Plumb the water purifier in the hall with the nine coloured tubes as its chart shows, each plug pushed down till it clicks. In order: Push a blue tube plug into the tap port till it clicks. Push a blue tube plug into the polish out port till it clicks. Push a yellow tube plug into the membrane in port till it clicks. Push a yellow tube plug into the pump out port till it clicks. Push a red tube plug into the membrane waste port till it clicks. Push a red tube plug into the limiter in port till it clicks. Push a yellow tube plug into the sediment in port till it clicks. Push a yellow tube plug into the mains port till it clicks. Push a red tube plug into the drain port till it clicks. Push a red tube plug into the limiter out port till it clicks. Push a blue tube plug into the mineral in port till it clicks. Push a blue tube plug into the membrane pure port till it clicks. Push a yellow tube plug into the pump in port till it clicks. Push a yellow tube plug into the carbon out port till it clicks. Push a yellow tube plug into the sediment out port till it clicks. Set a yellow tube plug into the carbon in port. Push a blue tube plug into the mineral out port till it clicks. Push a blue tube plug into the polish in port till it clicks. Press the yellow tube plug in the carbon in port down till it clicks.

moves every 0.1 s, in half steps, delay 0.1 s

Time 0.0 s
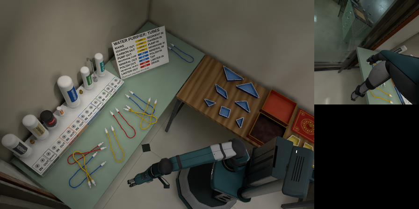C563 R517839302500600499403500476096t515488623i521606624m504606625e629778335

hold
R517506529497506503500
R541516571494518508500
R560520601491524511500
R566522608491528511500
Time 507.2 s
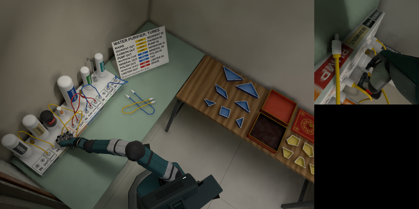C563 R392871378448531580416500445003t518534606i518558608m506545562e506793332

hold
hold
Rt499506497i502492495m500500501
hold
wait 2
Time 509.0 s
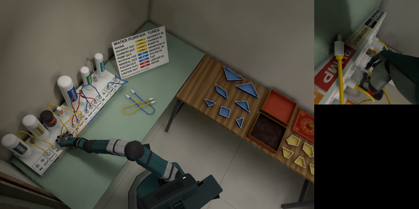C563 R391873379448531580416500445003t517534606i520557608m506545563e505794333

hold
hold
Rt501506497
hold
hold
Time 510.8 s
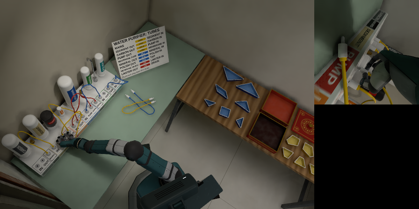C563 R392875379448531580416500445003t518534606i519557608m506545563e504795333

Rt503515491i503485490
Rt503516491i503484490
R501504502
hold
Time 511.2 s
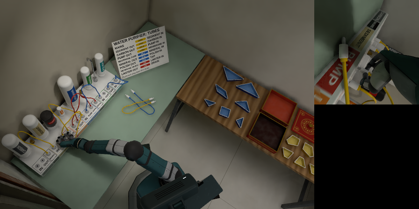C563 R392875379448531580416500445002t517534606i518557608m506545563e504795333

hold
hold
hold
hold
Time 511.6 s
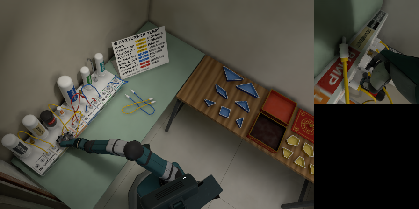C563 R392875379448531580416500445002t517534606i518557608m506545563e504795333

hold
R500502500491502496500
R502504499483504492500
R504504499479506492500
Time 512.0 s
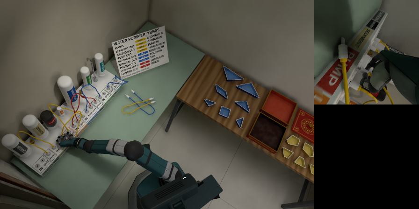C563 R392876379449535579416499446002t517534606i518557608m506545563e504795333

R503504497479506492500
R501502498481506491500
R501502498481506491500
R501504498479508492500
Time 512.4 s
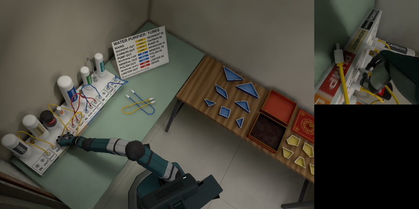C563 R392877378455549575413497450003t517534607i518557608m506545563e505794333

R503504497481508493500
R501504498488504495500
hold
hold
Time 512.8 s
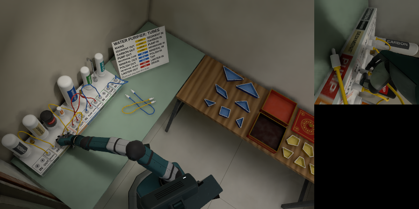C563 R393877378461559571411496454003t517534607i518557609m506545563e506793333

hold
hold
hold
hold
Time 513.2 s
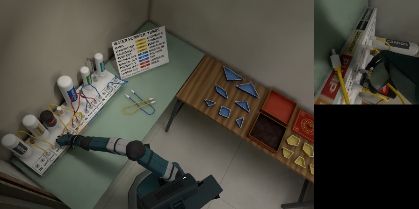C563 R393877378461559571411496454003t517534607i518557609m506545563e506793333

hold
hold
R500510500497502505500
R501518502495504510500
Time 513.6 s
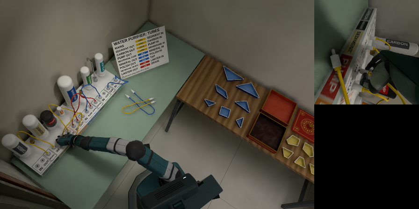C563 R393877378460558571411494455003t517534607i518557609m506545563e506793333

R502524501496504507500
R502526499
R501526498
R501520498
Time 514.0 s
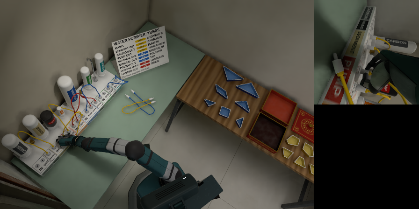C563 R393879378459558570411490456003t516534606i518558609m506545563e505794333

R501520498499500498500
hold
hold
hold
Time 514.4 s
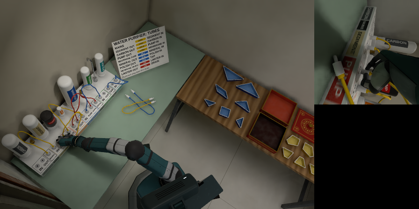C563 R393879378459558570411489456003t515534606i518558609m506545563e505794333

hold
hold
R500506500
R500496500
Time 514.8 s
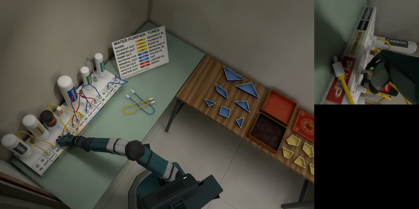C563 R393879378459558570411490456003t515534606i518558609m506545563e505794333

R502494499
R502494499
hold
hold
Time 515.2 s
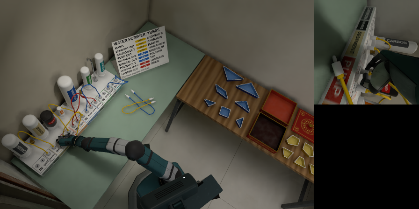C563 R393879378460559570411491456003t516534606i518558609m506545563e505794333

Rt503516490i504484488
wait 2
Rt501508496i502491495
Rt501500500i500499500
Rt500498500i500502500
R500496500t500495501i499504499
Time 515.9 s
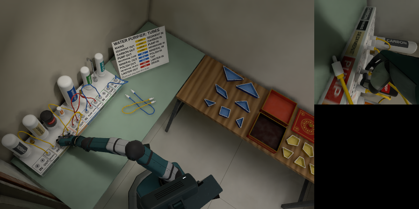C563 R393879378459559570411490456003t517534607i518558610m506545563e505794333

Rt499491500i499511498m500499503
R501500502t500493501i499509499m500499506
R501500502t501498499i500505499
Rm500500506
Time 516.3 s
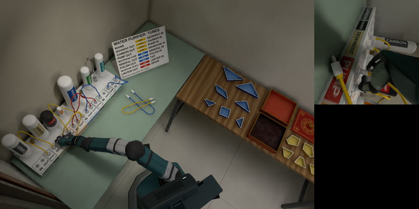C563 R393879378459558570411490456016t516525607i517568608m506544567e506794333

R503496497i500499500m500500505
R507490490m500499505
R509486481500498500500
R510484478500498500500
